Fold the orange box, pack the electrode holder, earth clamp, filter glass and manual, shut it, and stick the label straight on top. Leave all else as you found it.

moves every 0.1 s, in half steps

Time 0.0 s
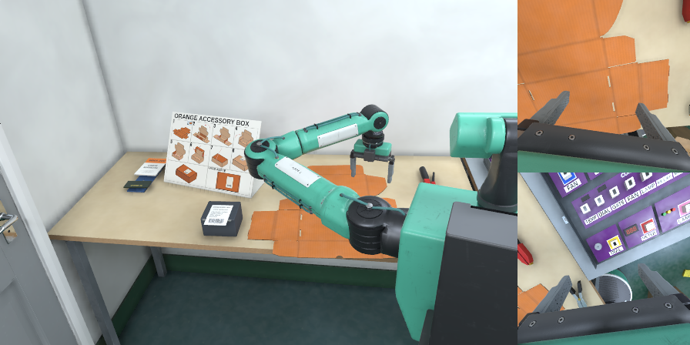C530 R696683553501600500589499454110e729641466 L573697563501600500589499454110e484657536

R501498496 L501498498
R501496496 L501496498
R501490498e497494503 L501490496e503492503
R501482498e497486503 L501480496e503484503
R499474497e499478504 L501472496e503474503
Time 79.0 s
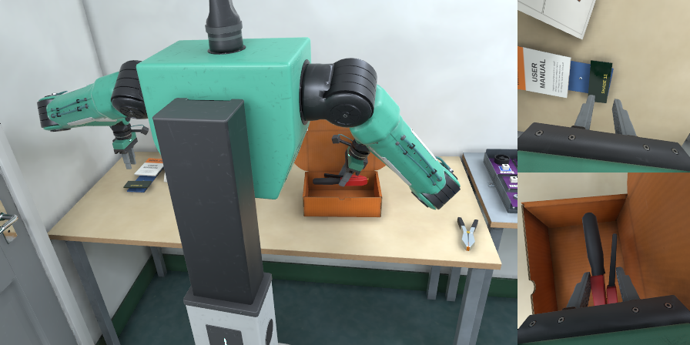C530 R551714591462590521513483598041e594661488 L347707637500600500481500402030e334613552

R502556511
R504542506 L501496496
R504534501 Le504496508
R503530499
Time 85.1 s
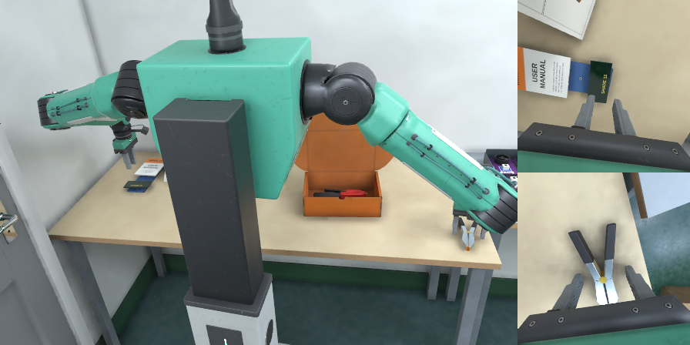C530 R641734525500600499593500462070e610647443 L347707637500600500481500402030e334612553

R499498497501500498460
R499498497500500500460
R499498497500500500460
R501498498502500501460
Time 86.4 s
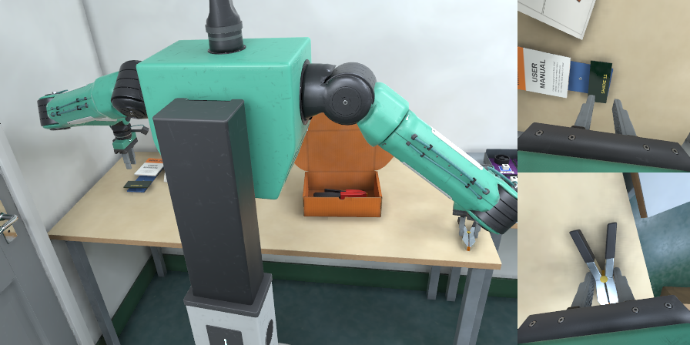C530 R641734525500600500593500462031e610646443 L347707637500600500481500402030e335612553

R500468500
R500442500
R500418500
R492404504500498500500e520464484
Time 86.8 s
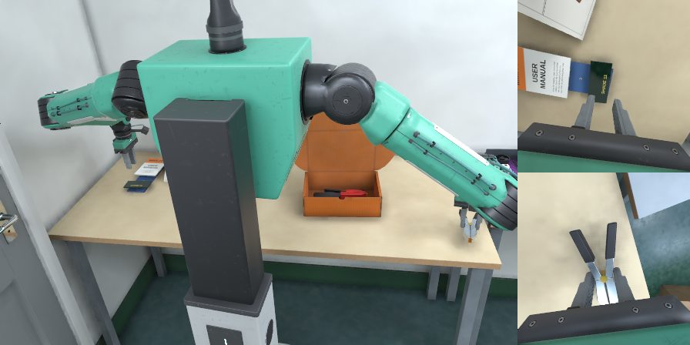C530 R641726525500600500593500462031e614641440 L348707637500600500481500402030e334612553

R479400518500492500500
R456420538500476500500
R428452562500454500500
R410482579499438502500
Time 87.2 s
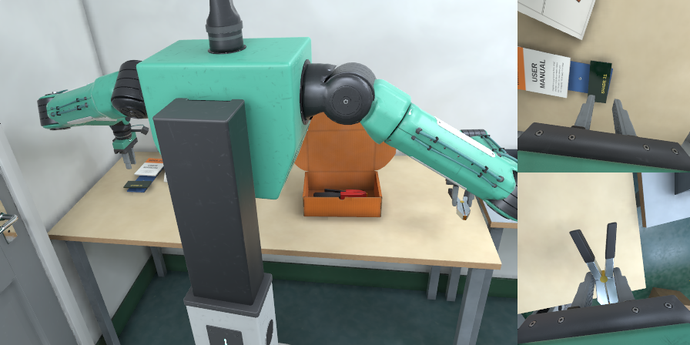C530 R632708533501600500598499479031e617637442 L347707637500600500481500402030e335612553

R401494587499434502500
R398498588500436500500
R398498588502436501500
R397498585502436501500
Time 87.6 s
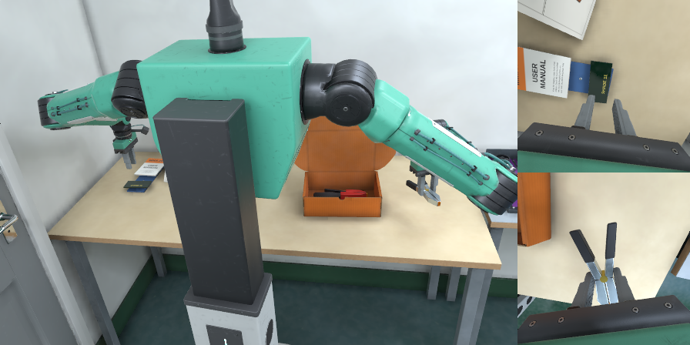C530 R611707551500600500596500527031e614645458 L347707637500600500481500402030e335612553

R395498580501434503500
R388498574500434500500
R383498566500434500500
R374498552501432503500
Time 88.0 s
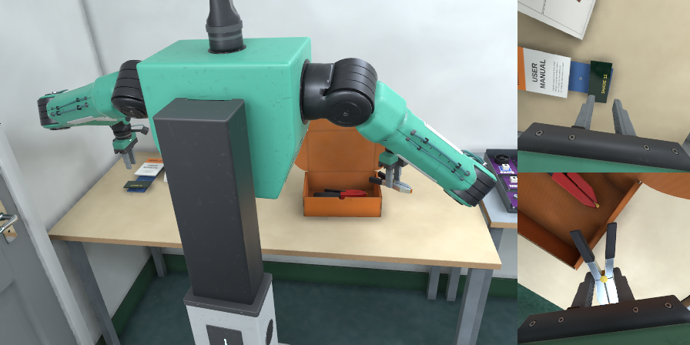C530 R591707566501600500577500564031e608651476 L347707637500600500481500402030e334612552

R373498539501432503500
R372500528500436500500
R375500519500438500500
R391498511501446503500
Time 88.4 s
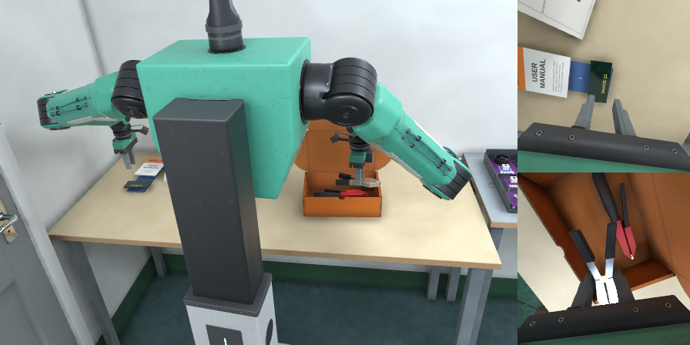C530 R561707575501600500533500595031e600655490 L347707637500600500481500402030e334612552

R418496506501460503500
R453498503499478502500
R481498500
R496498499500498500500
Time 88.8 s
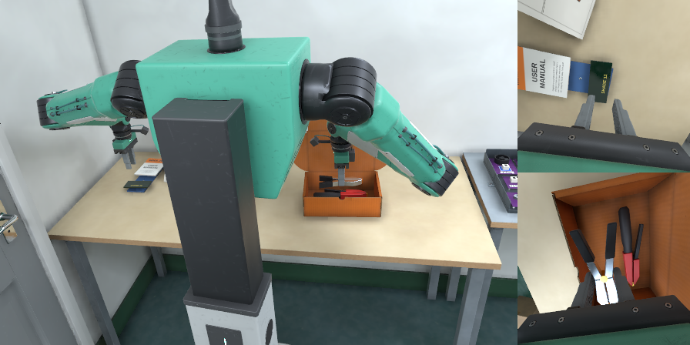C530 R549707576500600500514500599031e596657496 L347707637500600500481500402030e334612552

hold
hold
R501520496 L501518503500498500540
R501544496 L501542504500496500540
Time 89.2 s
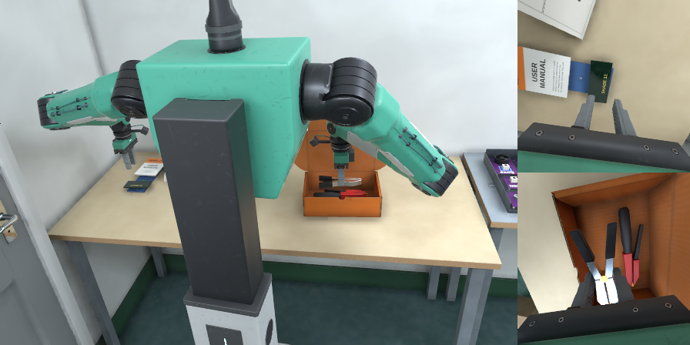C530 R548708576500600500513500599031e596657496 L347708637500600500481500402040e335613553

R503566499 L501568509500494500538
R502572501 L501578511502494501500
R503566499 L504574508
R501554496 L501558503501498503500
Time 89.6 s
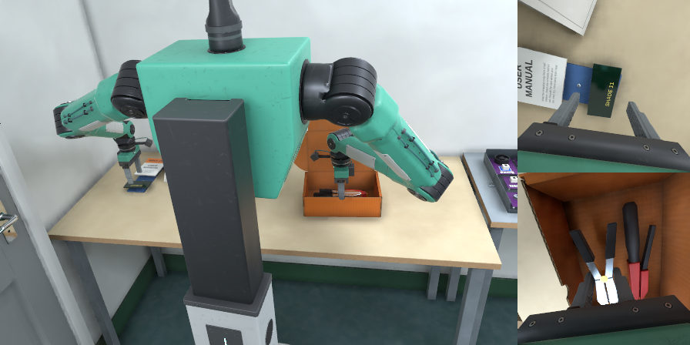C530 R549723577500600499513500599031e593660494 L347724639501600500485500401078e342623557

R501542496 L500544500
R501534496 L501536498500500500500
R501528498 L501520498
R501526498
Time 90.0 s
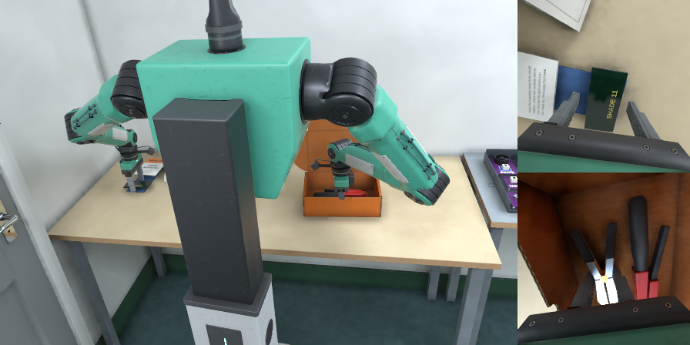C530 R549731576500600500513500599031e591662494 L347732640500600500485500401078e347628559

R501514498
hold
hold
hold
hold
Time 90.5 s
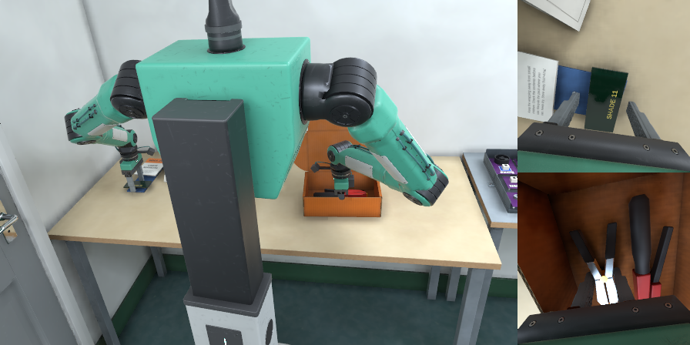C530 R548733577500600500513500599031e590662494 L347732640500600500485500401078e347628559

hold
hold
L502498501
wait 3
R501498498500500500500
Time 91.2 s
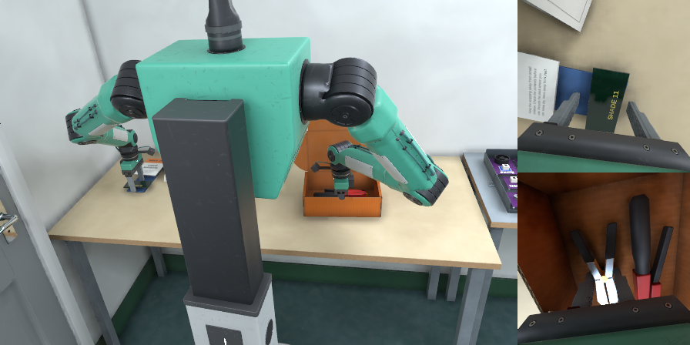C530 R548733577500600500513500599031e590662494 L347733640500600500485500401078e348629560

hold
hold
hold
R501498498500500500510 L501496496500500500469
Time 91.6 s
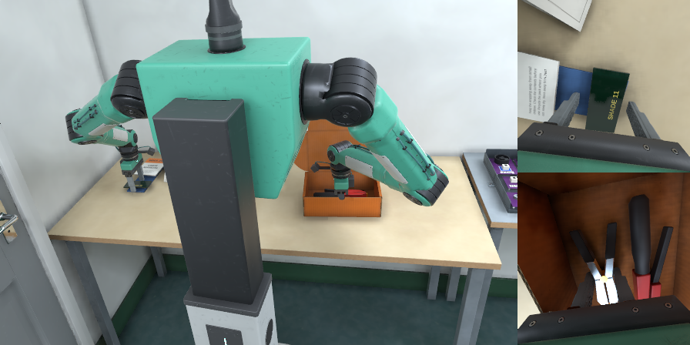C530 R548733577500600500513500599031e590662494 L347733640500600500485500401078e348629560

hold
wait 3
L501496498500500500496
hold
R501484496
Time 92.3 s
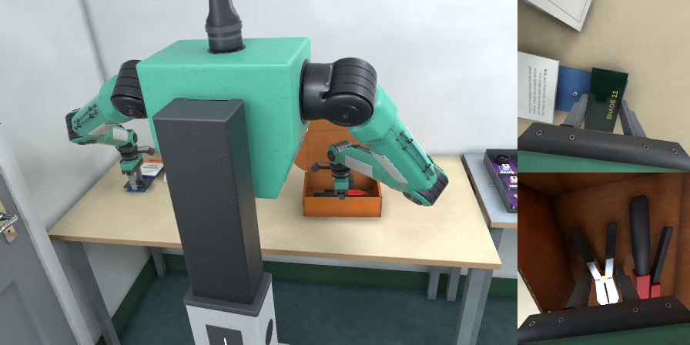C530 R548733577500600500513500599041e590662494 L347732640500600500485500401051e348628560

R501464496
R503436497 L501480496
R503416497 L501460496
R518404498500506500500 L501432496
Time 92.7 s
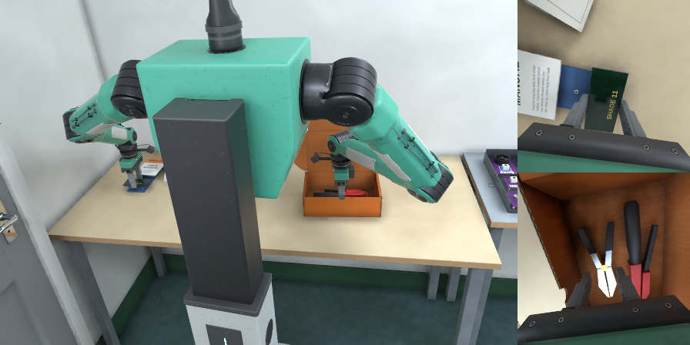C530 R549721576500600500513500599041e594660494 L347729640500600500485500401051e346626559

R536404493499512502500 L504412495
R573426489499524502500 L525404489
R606454485500538500500 L554412478500498500500
R626474484500546500500 L589440467
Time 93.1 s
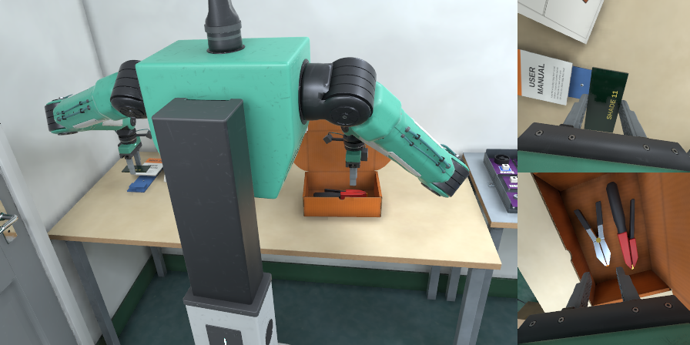C530 R562706575500600500530500595041e602654490 L352711638500600500486500401051e337616554

R630478483500546500500 L615470459
R626482484500544500500 L629494455e504502506
R620482484500542500500 L631500456
R597484487500534500500 L629500455
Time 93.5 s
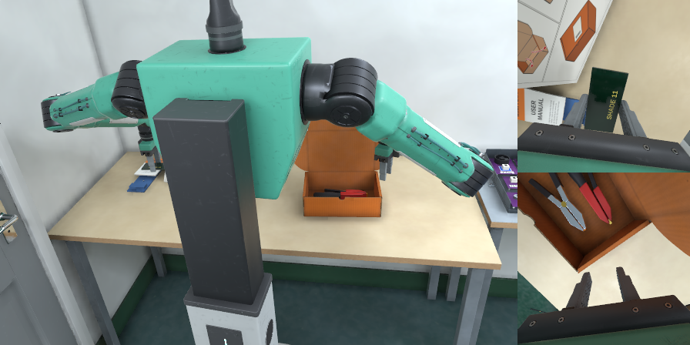C530 R589702572500600500559500581041e611648480 L377707630500600500486500401051e336615554

R569488490501524498500 L630498453
R536494493501512498500 L627498455
L629498455
R501498498 L631498456
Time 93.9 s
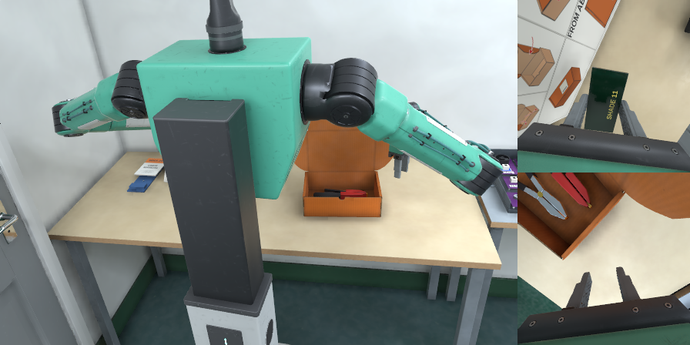C530 R598700571500600500568500574041e613645478 L404707620500600500486500401051e342621557

R499498497500500500500 L629500455
L627500455e558542534
L629498455e564542536
L629496455503500499500e573544535
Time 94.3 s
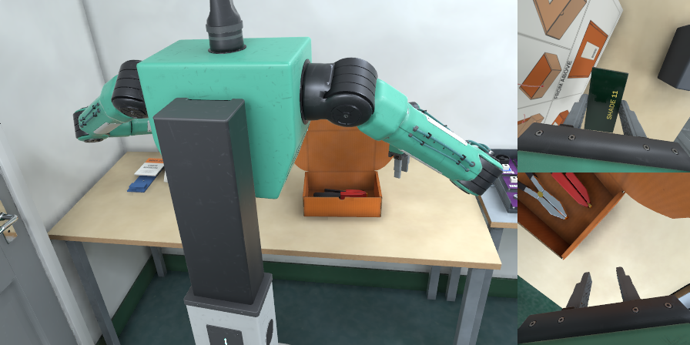C530 R598700570500600500568500574041e613645478 L428708612500600500486500401051e353630564

L627498455e580548533
L627500455
L629500455
L629498457500498500500
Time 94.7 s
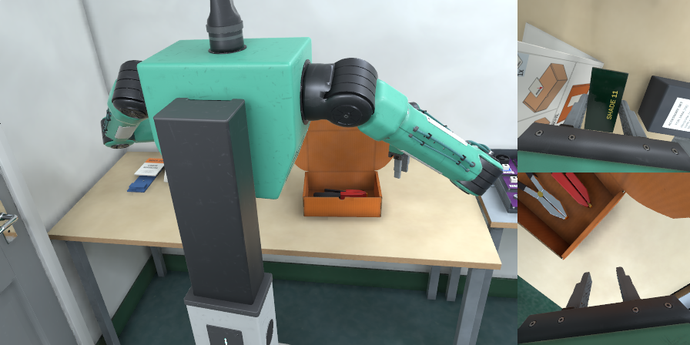C530 R598700570500600500568500574041e613645478 L459708602500600500486500401051e371640571

L629498457
L629498457
L629498462501500498500
L629498462
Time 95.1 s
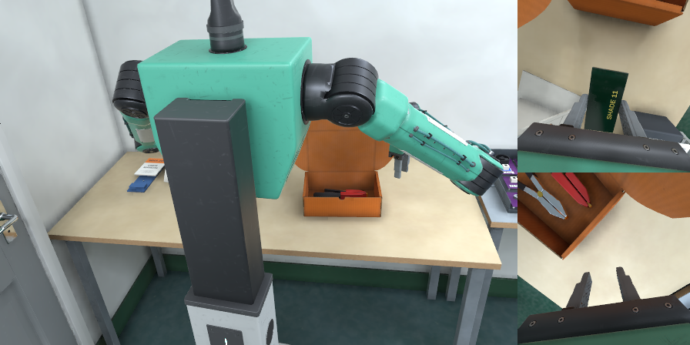C530 R599700570500600500568500574041e613645478 L483707594500600500487500401051e394648574

L630498464e626514509
L629498463
R498498499 L630498466
L630498466
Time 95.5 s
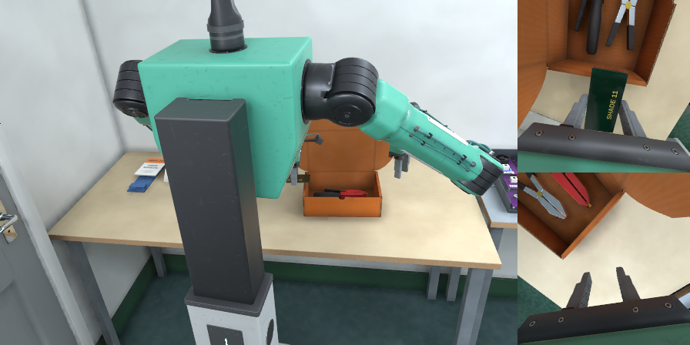C530 R599700570500600500568500574041e613645478 L514708585500600500487500401051e421651575

L629496468
L625498467
L621498467503500499500
L598496474
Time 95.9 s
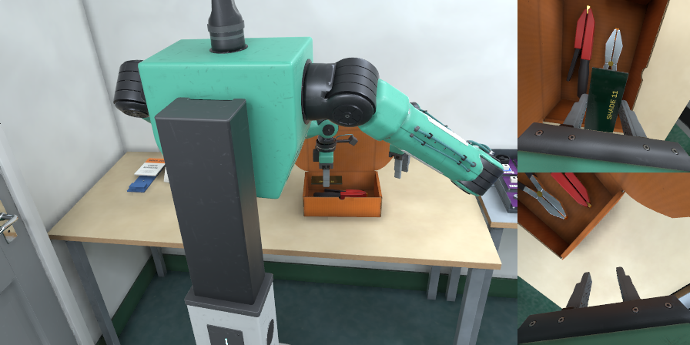C530 R599700570500600500568500574041e613645478 L538708579500600499487499401051e448649569

L570496481
L535498491
L510498497
hold
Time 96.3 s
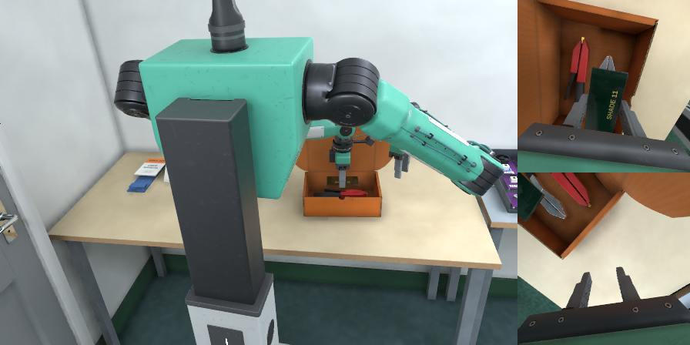C530 R599700570500600500568500574041e613645478 L551707575500600500487500401051e458647566

hold
hold
hold
L496498499
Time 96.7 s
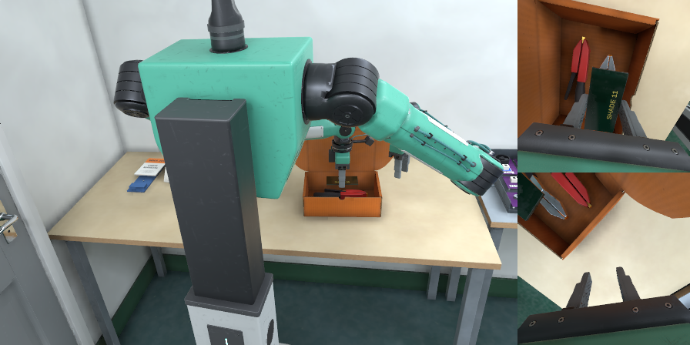C530 R599700570500600500568500574041e613645478 L551707576500600500487500401051e458647566

L494500498
hold
hold
hold
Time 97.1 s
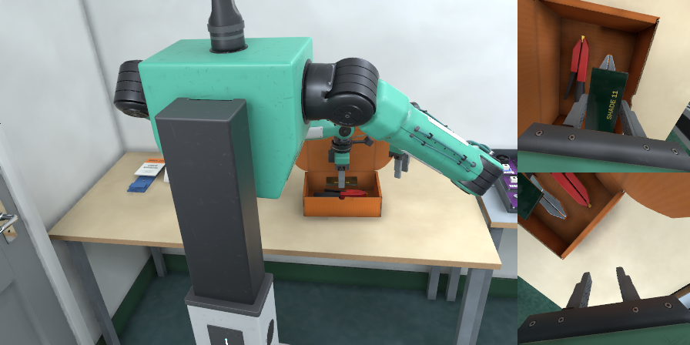C530 R599700570500600500568500574041e613645478 L551708576500600500487500401051e457647566

L497524497
L495552496
L496570494e510512482
L497568495
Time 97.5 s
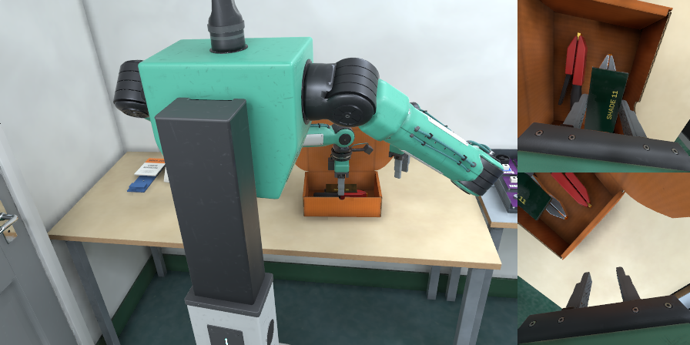C530 R599700570500600500568500574041e613645478 L550717575500600500487500401051e458649563

L497558495
L497544497
L498534499
L498530499
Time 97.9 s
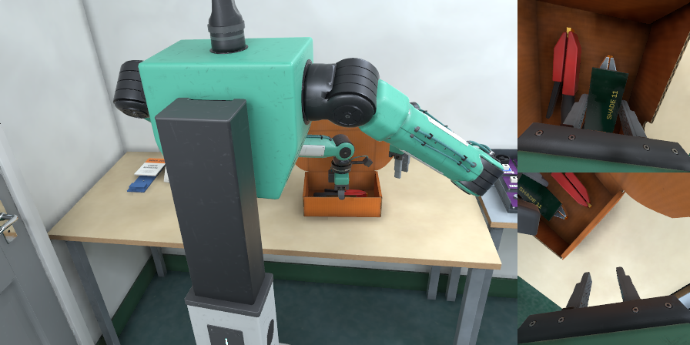C530 R599700570500600500568500574041e613645478 L550727575500600500487500401051e460651560

L498518499
hold
hold
L496498499500500500510
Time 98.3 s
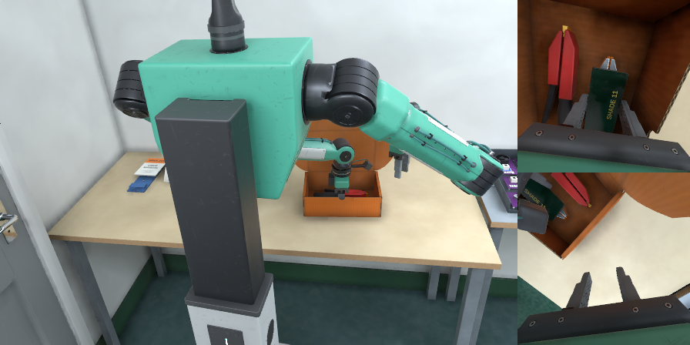C530 R599700570500600500568500574041e613645478 L550731575500600500487500401051e461652558

L496498499500500500507
hold
hold
L499494497
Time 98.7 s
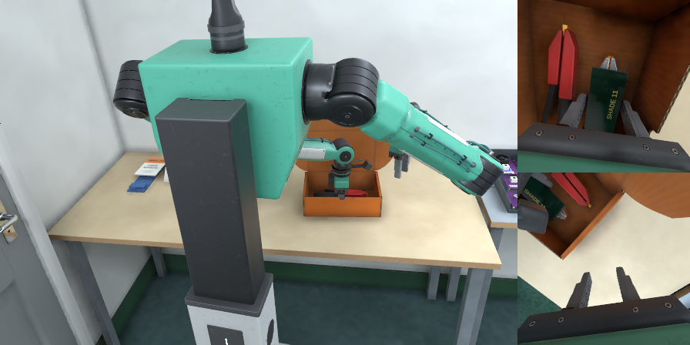C530 R599700571500600500568500574041e613645478 L550731575500600500487500401058e461652558

L499474497
L498450499
L496422499
L488408498
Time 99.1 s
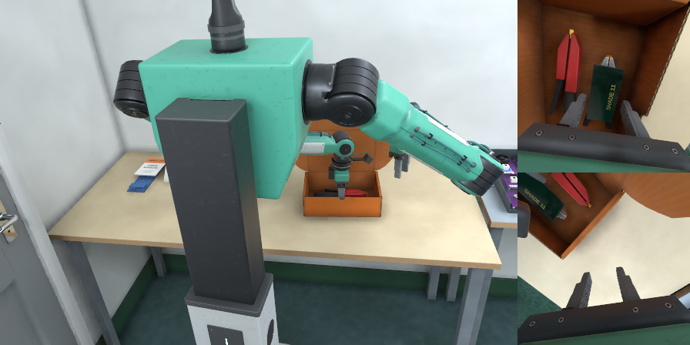C530 R599700570500600500568500574041e613645478 L550722575500600500487500401058e458651562

L454416497501492496500
L415438496502486494500e402512539
L379468495504480495500e375524532
L365488494504478495500
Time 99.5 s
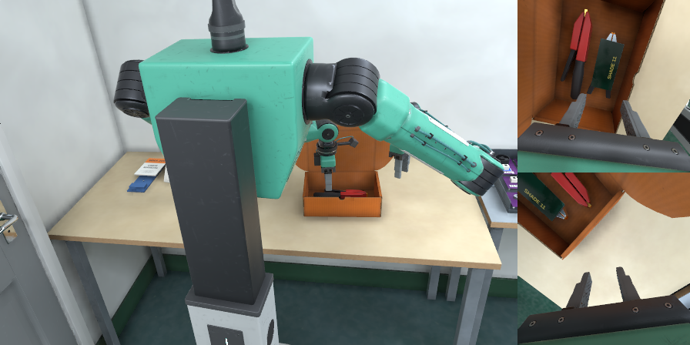C530 R599700571500600500568500574041e613645478 L536708575503600503495503400058e440653569

L361500493504478495500
L361500493503478492500
L361500493503476492500
L358500494504476495500
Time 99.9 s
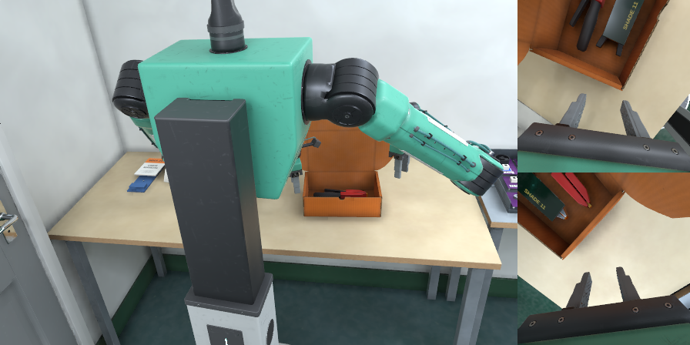C530 R599700570500600500568500574041e613645478 L507708574508600506512505401058e409658568

L362500495504478495500
L360500495504478493500
L362498495504476493500
L362498495504476493500e362460459
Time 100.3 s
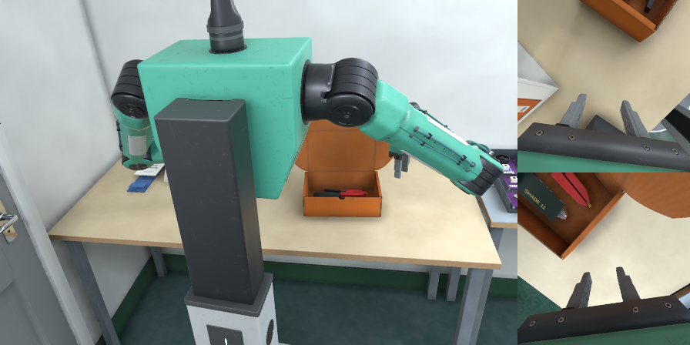C530 R599700571500600500568500574041e613645478 L482708574511599511527508404058e379655561

L364498496504478493500
L364498496504478495500
L362498495504478495500
L364498496504478493500
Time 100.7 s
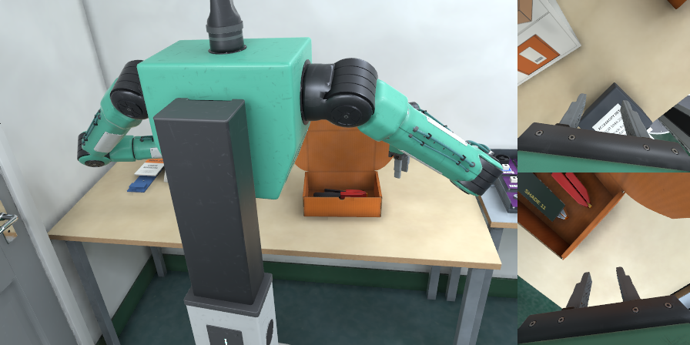C530 R598700571500600500568500574041e613645478 L450708574513598517545509411058e351642550

L364498502504476493500
L367498512504476493500
L373498533504476493500
L377498551504476493500
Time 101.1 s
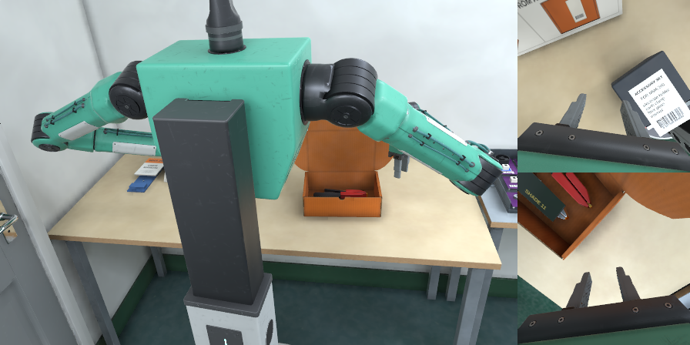C530 R598700570500600500568500574041e613645478 L421707577515596523560509420058e330620539

L389498572506474494500
L400498591507474492500
L414498604504476493500
L420498612504478493500
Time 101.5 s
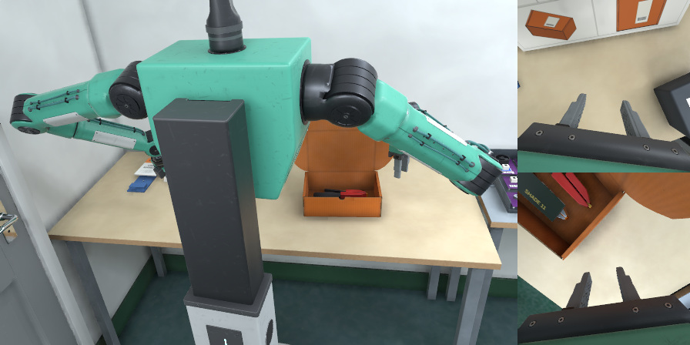C530 R598700571500600500568500574041e613645478 L400707595515595529574508433058e324606537

L425498616506478494500
L425498614506478494500
L427498615506476494500
L427496615506476494500e517522525
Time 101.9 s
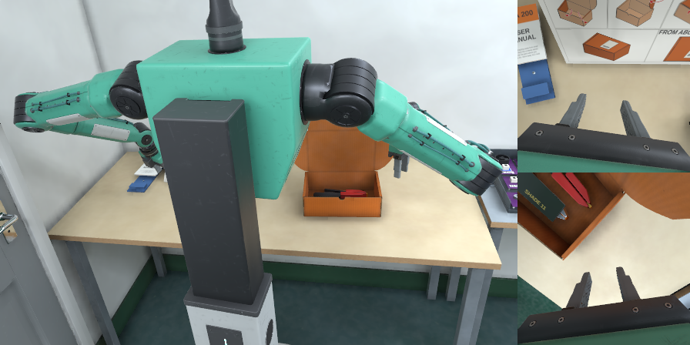C530 R598700571500600500568500574041e613645478 L384707620515593535584506446058e326607539

L425496616506478494500
L427496617506478496500
L425498616506476496500
L428498613506478494500
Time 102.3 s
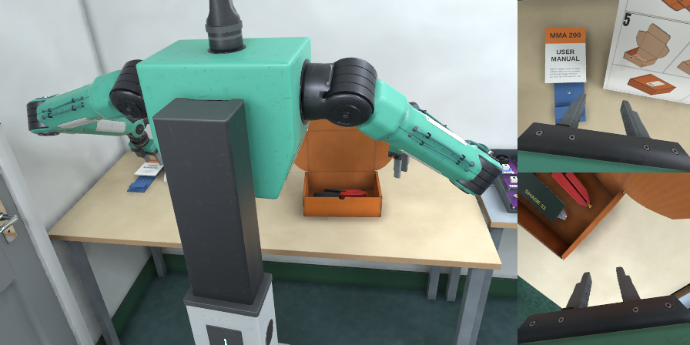C530 R598700571500600500568500574041e613645478 L369707645513591540592504461058e331614545

L428496613506478494500
L433496604504480495500
L446496583503484497500
L464496555503488499500
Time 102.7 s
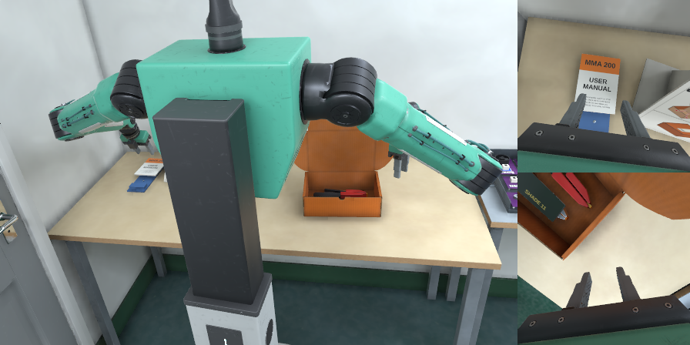C530 R598700571500600500568500574041e613645478 L355707667512589545597500475058e341623555

L483498526
L496498505502498501500
hold
L501496496
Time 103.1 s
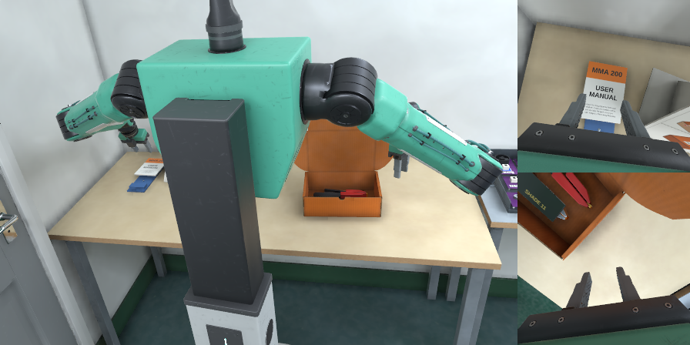C530 R598700571500600500568500574041e613645478 L352707670511588546597500477058e344624557

hold
hold
L503496497
L505496497
hold
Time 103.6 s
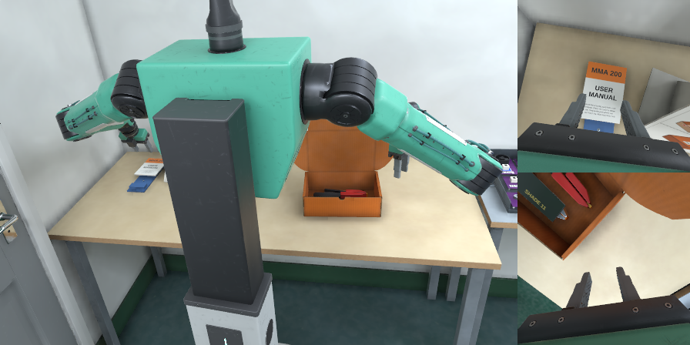C530 R598700571500600500568500574041e613645478 L353707670511588546597500477058e343624557

hold
hold
L503516497503500505540
L507536498502500511540
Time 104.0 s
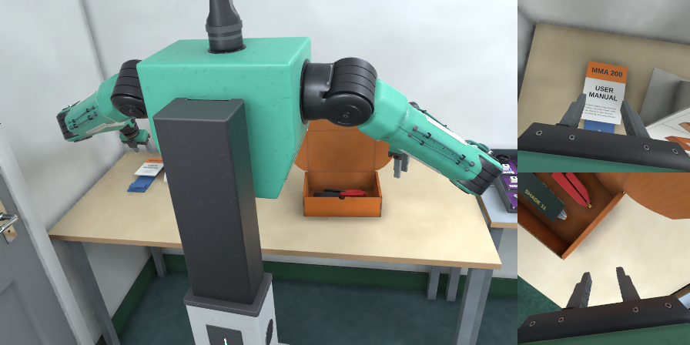C530 R598700571500600500568500574041e613645478 L353709670509588546597502477068e344625558

L511558498504498518540
L511566498506498521532
L510562497504500514500e534528518
L505550497502500507500
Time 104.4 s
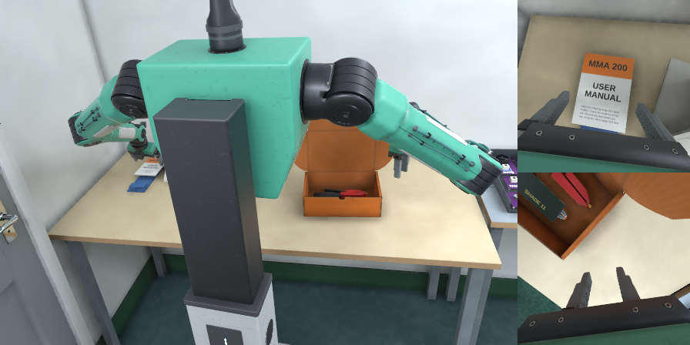C530 R598700571500600500568500574041e613645478 L355723670498587548597514478110e350631560

L501538498
L499532497
L494518500
L487504500
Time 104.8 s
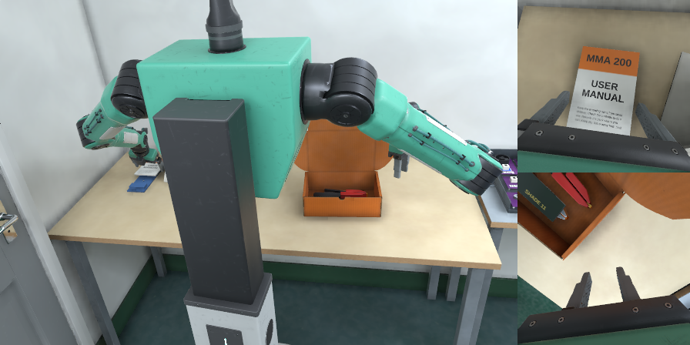C530 R598700571500600500568500574041e613645478 L354729670498587549597515478110e354634562

L489496501
L492496499501500498500
L496504501497500484500
L498510499493500472500
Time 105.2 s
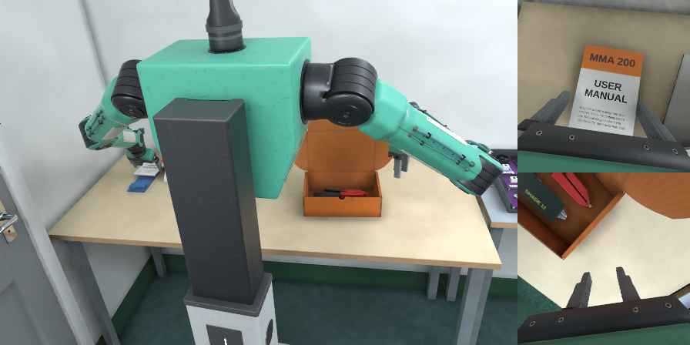C530 R598700570500600500568500574041e613645478 L352729671501588548597510478110e356635563

L503508497495500477500
L508502496
hold
hold
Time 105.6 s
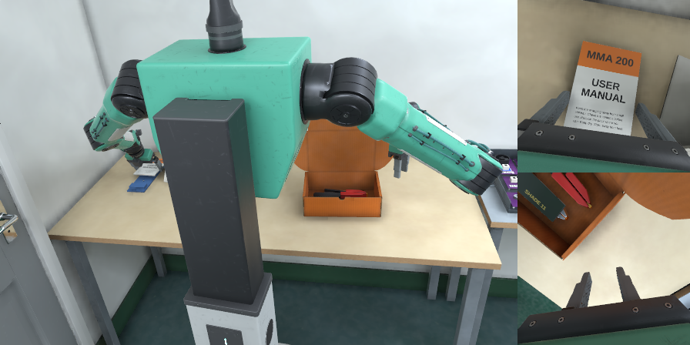C530 R598700571500600500568500574041e613645478 L353731671510588546598500478110e359637564

hold
hold
L503496499500500500491
hold
hold
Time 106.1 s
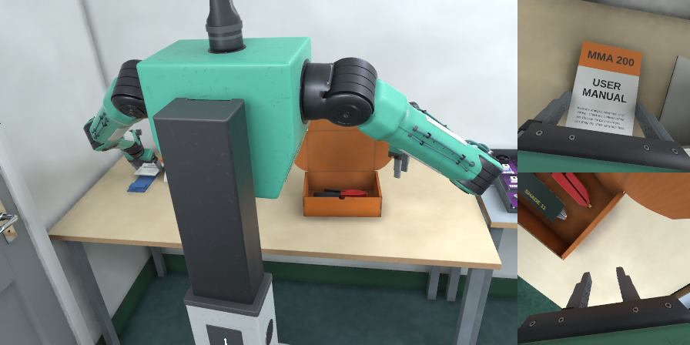C530 R598700571500600500568500574041e613645478 L353731671510588546598500478105e359637564

hold
L499496497500500500496
hold
L501496496
hold
